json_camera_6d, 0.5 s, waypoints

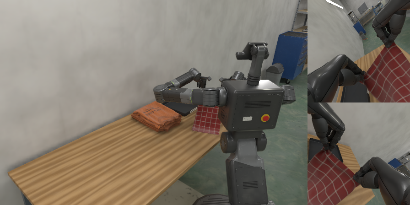R 523 -91 1823, -6 74 67, -12 -67 73, 0, tips 14 48 123, 24 48 125, 3 51 126, -13 47 121, -28 49 109. L 378 -107 1852, 14 76 63, -52 60 -61, 0, tips 16 -43 125, 23 -53 126, 4 -50 126, -13 -47 121, -28 -49 109. Base. Camera 992, 2 -90 -43
{"right": {"position": [0.523, -0.091, 1.823], "rotation": [-0.991, 0.034, -0.130, -0.119, -0.672, 0.731], "gripper": 0.000, "thumb": [0.014, 0.048, 0.123], "index": [0.024, 0.048, 0.125], "middle": [0.003, 0.051, 0.126], "ring": [-0.013, 0.047, 0.121], "little": [-0.028, 0.049, 0.109]}, "left": {"position": [0.378, -0.107, 1.852], "rotation": [0.841, 0.243, -0.484, -0.523, 0.598, -0.608], "gripper": 0.000, "thumb": [0.016, -0.043, 0.125], "index": [0.023, -0.053, 0.126], "middle": [0.004, -0.050, 0.126], "ring": [-0.013, -0.047, 0.121], "little": [-0.028, -0.049, 0.109]}, "base": [0.000, 0.000, 0.000]}

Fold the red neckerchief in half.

{"right": {"position": [0.543, -0.161, 1.812], "rotation": [-0.963, 0.120, -0.241, -0.253, -0.713, 0.654], "gripper": 0.001, "thumb": [0.017, 0.062, 0.117], "index": [0.020, 0.038, 0.121], "middle": [0.004, 0.044, 0.123], "ring": [-0.013, 0.048, 0.121], "little": [-0.028, 0.049, 0.109]}, "left": {"position": [0.394, -0.167, 1.822], "rotation": [0.908, 0.212, -0.362, -0.404, 0.673, -0.619], "gripper": 0.000, "thumb": [0.017, -0.064, 0.117], "index": [0.020, -0.038, 0.121], "middle": [0.005, -0.044, 0.123], "ring": [-0.013, -0.047, 0.121], "little": [-0.028, -0.049, 0.109]}, "base": [0.000, 0.000, 0.000]}
